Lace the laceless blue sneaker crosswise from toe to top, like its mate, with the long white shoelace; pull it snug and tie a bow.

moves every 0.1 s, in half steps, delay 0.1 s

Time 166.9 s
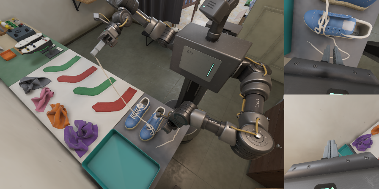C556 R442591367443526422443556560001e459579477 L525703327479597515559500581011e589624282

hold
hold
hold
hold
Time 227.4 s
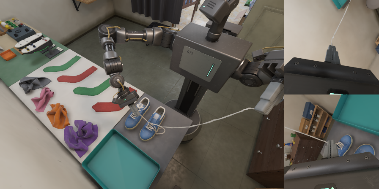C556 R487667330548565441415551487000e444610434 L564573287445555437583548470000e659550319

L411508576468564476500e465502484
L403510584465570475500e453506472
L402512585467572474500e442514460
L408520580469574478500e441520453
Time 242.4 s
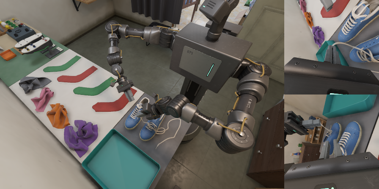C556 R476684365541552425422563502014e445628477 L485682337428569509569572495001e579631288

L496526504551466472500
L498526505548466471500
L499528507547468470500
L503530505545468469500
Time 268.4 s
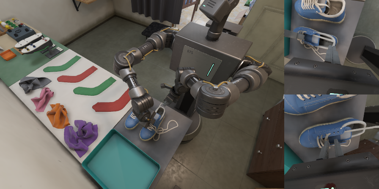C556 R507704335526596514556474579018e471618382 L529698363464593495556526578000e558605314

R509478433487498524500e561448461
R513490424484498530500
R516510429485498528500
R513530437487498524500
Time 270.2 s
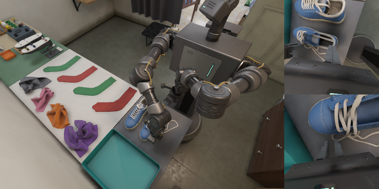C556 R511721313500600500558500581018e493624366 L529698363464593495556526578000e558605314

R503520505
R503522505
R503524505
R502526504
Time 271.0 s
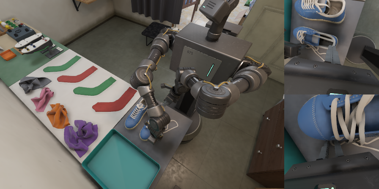C556 R511729314500600500559500581018e493630365 L529698363464593495556526578000e558605314

hold
hold
hold
hold
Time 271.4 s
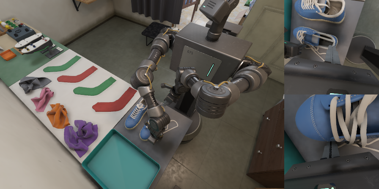C556 R511730314500600500559500581001e493631365 L529698364464593495556526578000e558605314

hold
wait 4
R500500496
R498492492500498500500
R496480484500494500500
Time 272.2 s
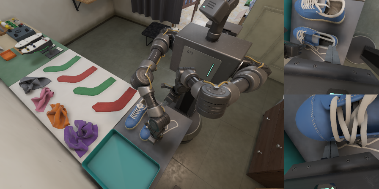C556 R511730314500600500558500581001e493631365 L529698363464593495556526578000e558605314

R496468478500490500500
R497458472500480500500
R496452470500468500500
R494450470500454500500
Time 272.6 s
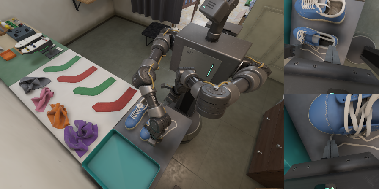C556 R510724310500600500550500586001e496628364 L529698363464593495556526578000e558605314

R497452472500444500500
R498456479500438500500e523472493
R501458484500434500500e518472496
R503466492500434500500e506480499
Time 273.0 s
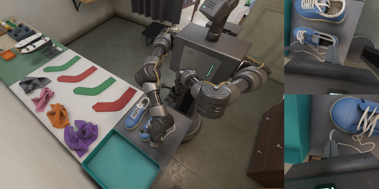C556 R510714305500600500515500599001e501621362 L529698363464593495556526578000e558605314

R504466496498436501500e503478501
R506474499500442500500e505474502
R504476498500450500500e507476501
R504482498500462500500e503488501
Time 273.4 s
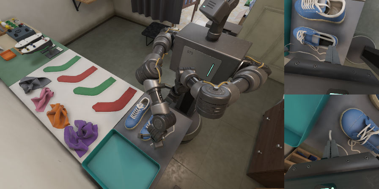C556 R511708304500600500473500596001e502616362 L529698363464593495556526578000e558605314

R504486498500474500500e498498501
hold
hold
hold
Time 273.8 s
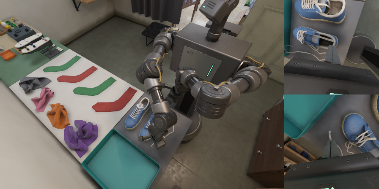C556 R511706304500600500459500591001e503615362 L529698363464593495556526578000e558605314

R502500499500500500500
hold
R500500500
hold
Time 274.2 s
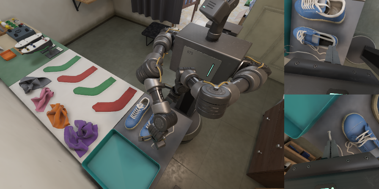C556 R511706303500600500459500591001e503615362 L529698363464593495556526578000e558605314

hold
hold
hold
hold
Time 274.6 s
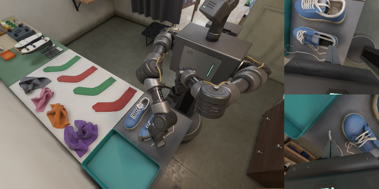C556 R511706303500600500459500591001e503615362 L529698363464593495556526578000e558605314

hold
hold
hold
hold
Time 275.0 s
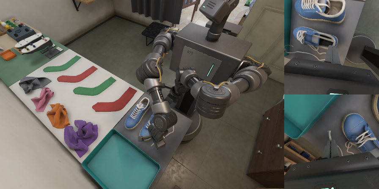C556 R511706303500600500459500591001e503615362 L529698363464593495556526578000e558605314

hold
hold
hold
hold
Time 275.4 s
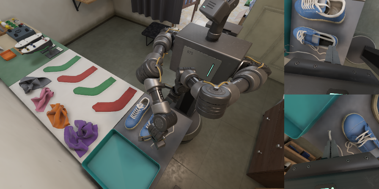C556 R511706303500600500459500591001e503615362 L529698363464593495556526578000e558605314

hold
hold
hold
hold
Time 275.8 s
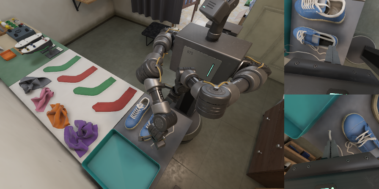C556 R511706303500600500459500591001e503615362 L529698363464593495556526578000e558605314

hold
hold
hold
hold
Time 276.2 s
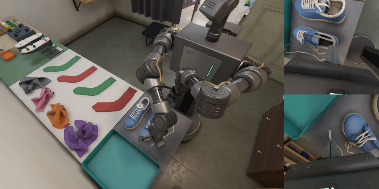C556 R511706303500600500459500591001e503615362 L529698363464593495556526578000e558605314

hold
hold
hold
R501510502
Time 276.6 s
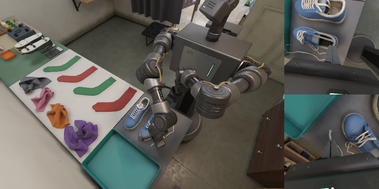C556 R511706303500600500459500591001e503615362 L529698363464593495556526578000e558605314

R504524503
R506540504
R512548505
R522546509
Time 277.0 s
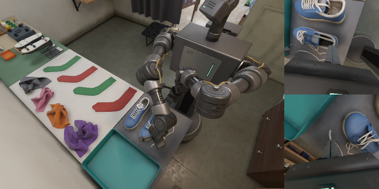C556 R512712304500600500459500591001e503618362 L529698363464593495556526578000e558605314

R532544515
R539538516
R540538518
R540538518
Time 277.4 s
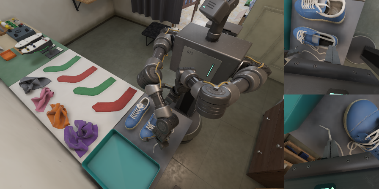C556 R518720307500600500459500591001e503623361 L529698363464593495556526578000e558605314

R538538519
R532532515
R523524511500500500513e501528497
R512514505
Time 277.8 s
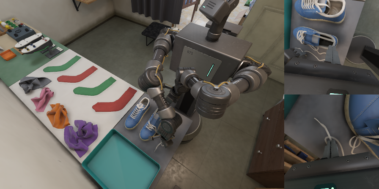C556 R525727310500600500459500591001e504628361 L529698363464593495556526578000e558605314

hold
R500500500
hold
hold
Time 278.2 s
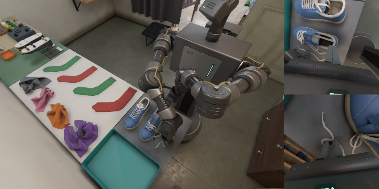C556 R526728310500600500459500591014e504630361 L529698363464593495556526578000e558605314

R500498500
R500486500
R500474500
R491466496
R475466490
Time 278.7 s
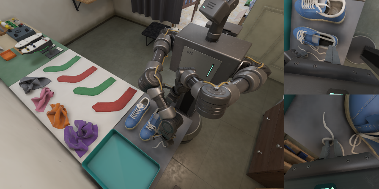C556 R526726310500600500459500591014e504629361 L529698363464593495556526578000e558605314

R453476479
R439492472
R440502474
R454502480
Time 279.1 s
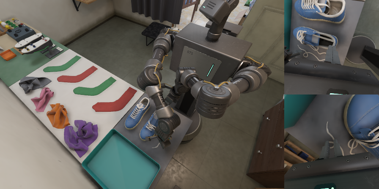C556 R518721307500600500459500591014e503626361 L529698363464593495556526578000e558605314

R475500490
hold
hold
hold
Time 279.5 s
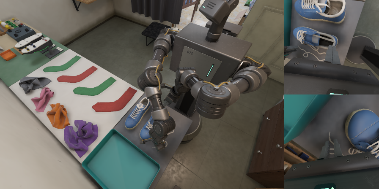C556 R512721304500600500459500591014e504627361 L529698363464593495556526578000e558605314

hold
R499504498500502500500
R500506496500506500500
R501510493500512500500
R501512493500514500500
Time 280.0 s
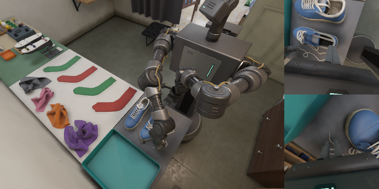C556 R512722304500600500460500592014e504628361 L529698363464593495556526578000e558605314

R501514493500514500500
R501516493500514500500
R500520496
R498524496500506500500
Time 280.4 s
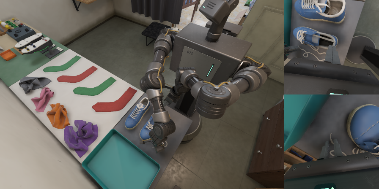C556 R512725302500600500469500595014e507632360 L529698363464593495556526578000e558605314

R499524498
R500522500
R500516500
R500512500500500500486
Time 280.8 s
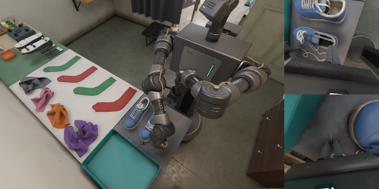C556 R512729302500600500472500596014e509636359 L529698363464593495556526578000e558605314

hold
hold
R501506502500500500500
hold
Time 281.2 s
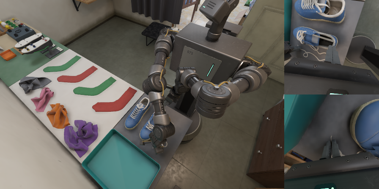C556 R512730302500600500472500596002e509636359 L529698363464593495556526578000e558605314

hold
hold
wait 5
R499498503
R499488503
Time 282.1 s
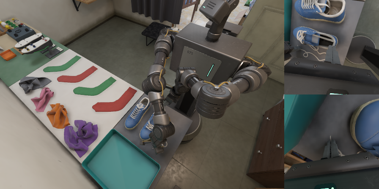C556 R512730301500600500472500596001e509636359 L529698363464593495556526578000e558605314

R501472502
R503454501
R506438504500506496500
R510428511501514488500
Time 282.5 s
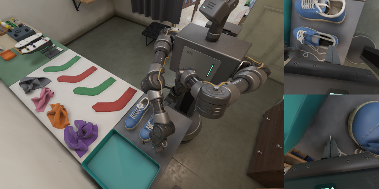C556 R512725302500600500472500596001e507632360 L529698363464593495557526578000e558605314

R511422521503526479500
R516418532504534471500
R519418542504542464500
R521414547504548460500e393474563
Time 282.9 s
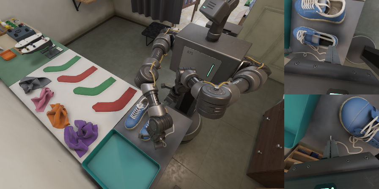C556 R515711305512599500486502599001e497624364 L529698363464593495556526578000e558605314

R521416552505554457500
R520418553507554456500
R515428557510554457500
R512438559513554460500
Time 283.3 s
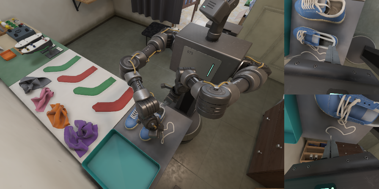C556 R519694315537593494520498598001e475621377 L529698363464593495556526578000e558605314

R509456558515550463500
R505474551515544468500
R501502538513534473500
R496522524509524478500
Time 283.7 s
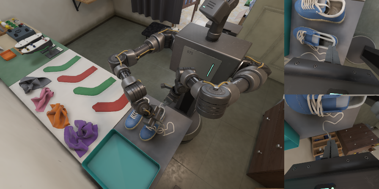C556 R520685325555583486549482586001e460629392 L529698363464593495556526578000e558605314

R496538509505514484500
R494542501504508489500
R496536496501502493500
R496528497
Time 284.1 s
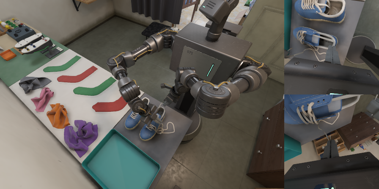C556 R519691328562577483556472578001e457638398 L529698363464593495556526578000e558605314

R499516498499500498500
hold
hold
hold
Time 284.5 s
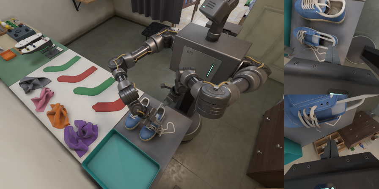C556 R519694328563575483556471578001e457641399 L529698363464593495556526578000e558605314

hold
hold
hold
hold
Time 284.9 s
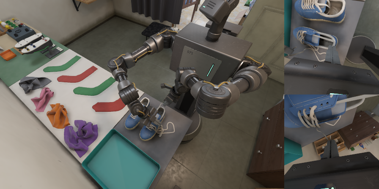C556 R519694328563575483556471578001e457641399 L529698363464593495556526578000e558605314

R498512501
R497526499
R496538500
R496536500
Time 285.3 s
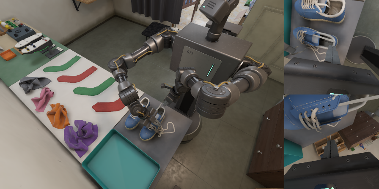C556 R518698328563575483556471578001e457642399 L529698363464593495556526578000e558605314

R495532503
R496528504
R497518504
hold
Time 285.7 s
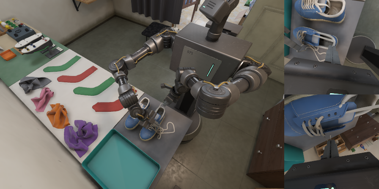C556 R517704328563575483556471578001e457646400 L529698363464593495556526578000e558605314

hold
hold
R501502502502498504500
R501502502506498508500
R500504500510496515500
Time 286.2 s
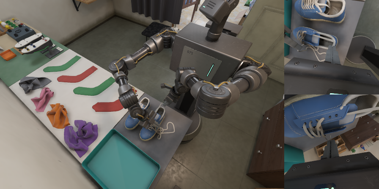C556 R517704328563576484555471578001e457646399 L529698363464593495556526578000e558605314

R500506500514492520500
R501508502516490523500e530454449
R499508503517490525500e534446447
R497508504515492521500e532452457
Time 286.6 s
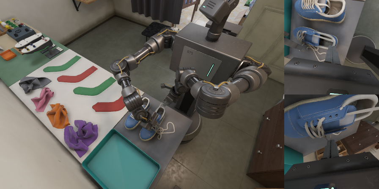C556 R517706329552585494556471578001e461640392 L529698363464593495556526578000e558605314

R496508506512494514500e523466466
R495508507507496510500e514482484
R493506508e503492496
R493506508
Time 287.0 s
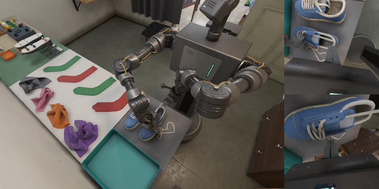C556 R516707330544590502555471578001e466633386 L529698363464593495556526578000e558605314

R493504508499502498500
R496506509
R496504506499502498500
R497502504
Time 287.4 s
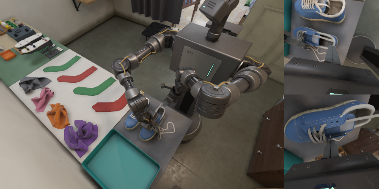C556 R515708331544590502556471578001e465634387 L529698363464593495556526578000e558605314

R497500504499500498500
hold
R500500500
hold
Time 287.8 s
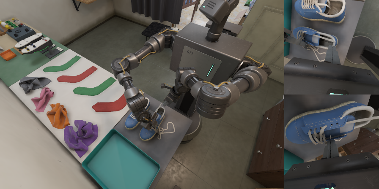C556 R515708332545589501556471578001e464634388 L529698363464593495556526578000e558605314

hold
hold
R500500500500500500511
hold
hold
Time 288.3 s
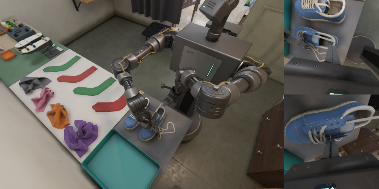C556 R515709331545589501556471578009e464634388 L529698363464593495556526578000e558605314

hold
hold
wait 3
R500496500
R497490499
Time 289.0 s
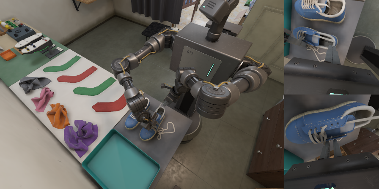C556 R515709331545589501555471578012e464634388 L529698363464593495556526578000e558605314

R494484501501500502500
R488478504504498507500e503466492
R487480511509496513500e514452484
R485484519514492520500e527440473
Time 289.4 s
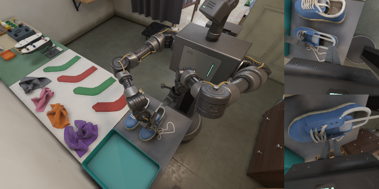C556 R513705332543590503556471578012e464632388 L529698363464593495557526578000e558605314

R484492526518492522500e530438471
R481496530515492521500e525444479
R484500530510494515500e513460491
R487502527e498472505
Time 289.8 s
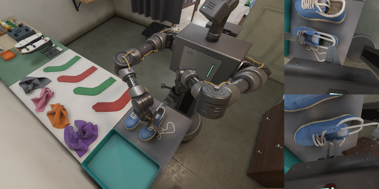C556 R510704337530595514556471578012e469620383 L529697363464593495556526578000e558605314

R489506519e492486511
hold
R501500502
hold
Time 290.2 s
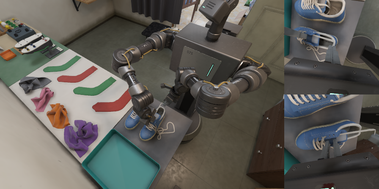C556 R508705340528595515556471578012e468617384 L529698363464593495557526578000e558605314

hold
R501504502
R501508502
R501514502
